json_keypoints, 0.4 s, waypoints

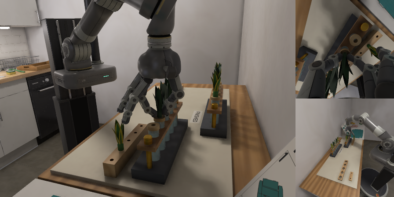R 729 -47 168, -12 5 -99, -48 -88 1, 12, tips 0 -19 176, 30 100 173, 0 16 178, -30 107 170. Camera 1143 -422 380, -74 60 -30, 64 77 -5
{"arm": {"points": [742.6, -53.8, 287.3, 736.2, -33.5, 168.2, 720.9, -61.1, 168.5], "thumb": [0.0, -18.7, 175.8], "index": [30.3, 100.2, 173.5], "middle": [0.0, 16.1, 178.3], "ring": [-30.3, 107.5, 170.4]}}

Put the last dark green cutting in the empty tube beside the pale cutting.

{"arm": {"points": [742.5, -53.4, 311.8, 739.3, -27.2, 192.6, 717.5, -66.6, 193.0], "thumb": [0.0, -28.6, 175.9], "index": [30.3, 106.9, 169.9], "middle": [0.0, 25.6, 178.4], "ring": [-30.3, 111.2, 167.9]}}
